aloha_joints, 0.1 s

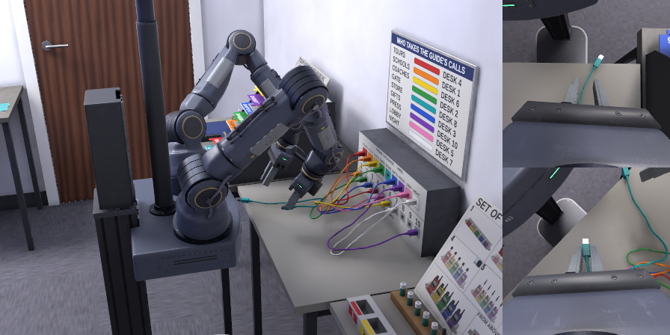R joints -5 46 14 108 -5 48 -114, 343 -14 108, -38 32 -87, 65 76 -1, 14. L joints 22 44 28 111 -39 70 -147, 318 204 90, -50 3 -87, 7 100 0, 26. Torso joints 531. Base. Camera -91 -1559 938, 18 90 -40, 98 -21 -3
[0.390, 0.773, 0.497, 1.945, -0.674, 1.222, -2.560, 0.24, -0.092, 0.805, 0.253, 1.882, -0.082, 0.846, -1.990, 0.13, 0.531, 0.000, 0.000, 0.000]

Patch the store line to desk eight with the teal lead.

[0.372, 0.758, 0.505, 2.042, -0.784, 1.226, -2.663, 0.24, -0.093, 0.805, 0.252, 1.882, -0.082, 0.846, -1.990, 0.00, 0.531, 0.000, 0.000, 0.000]
